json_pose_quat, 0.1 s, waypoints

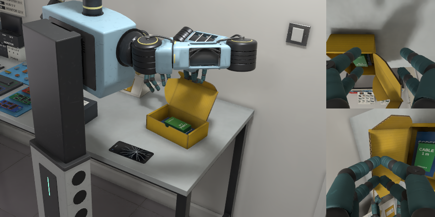R 459 -130 244, 50 4 -87, -86 -6 -50, 0, tips 18 -6 131, 19 7 131, -19 5 130, -19 -8 130. L 467 78 128, 4 -53 -85, 100 7 0, 59, tips 19 38 131, 19 -38 131, -19 -38 131, -19 38 131. Base. Camera -771 -1086 986, 64 59 -50, 70 -72 5
{"right": {"position": [0.459, -0.130, 0.244], "rotation": [0.191, -0.706, 0.659, -0.176], "gripper": 0.000, "thumb": [0.018, -0.006, 0.131], "index": [0.019, 0.007, 0.131], "middle": [-0.019, 0.005, 0.130], "ring": [-0.019, -0.008, 0.130]}, "left": {"position": [0.467, 0.078, 0.128], "rotation": [0.202, 0.654, 0.704, -0.187], "gripper": 0.059, "thumb": [0.019, 0.038, 0.131], "index": [0.019, -0.038, 0.131], "middle": [-0.019, -0.038, 0.131], "ring": [-0.019, 0.038, 0.131]}, "base": [0.000, 0.000, 0.000]}

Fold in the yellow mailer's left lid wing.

{"right": {"position": [0.465, -0.129, 0.243], "thumb": [0.018, -0.010, 0.130], "index": [0.019, 0.008, 0.130], "middle": [-0.019, 0.007, 0.130], "ring": [-0.019, -0.009, 0.130]}, "base": [0.000, 0.000, 0.001]}
